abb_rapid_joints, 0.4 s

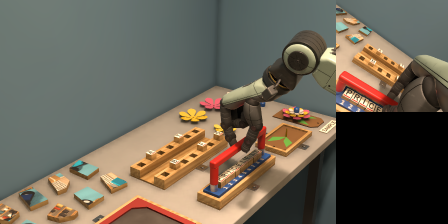R joints -24 -6 121 -9 -78 15, 488 172 98, 0 1 -100, 99 15 0, 2, tips 19 40 148, 22 69 150, 8 54 77, -13 51 68. Torso joints 716. Camera -258 982 670, 71 -57 -41, -63 -77 0
MoveAbsJ [-24.5,-6.4,120.6,-9.2,-78.4,14.8], vmax, fine, tool0;
g_MoveTo 2.0;
Set_thumb [19.4,40.1,147.9];
Set_index [21.6,68.6,149.7];
Set_middle [8.4,53.9,76.8];
Set_ring [-13.4,50.9,68.5];
Set_torso [716.4];

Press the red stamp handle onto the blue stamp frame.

MoveAbsJ [-24.4,-6.6,118.8,-9.2,-76.6,15.0], vmax, fine, tool0;
g_MoveTo 0.0;
Set_thumb [23.4,69.9,135.9];
Set_index [27.6,39.8,136.8];
Set_middle [8.4,53.4,76.1];
Set_ring [-13.3,51.8,67.9];
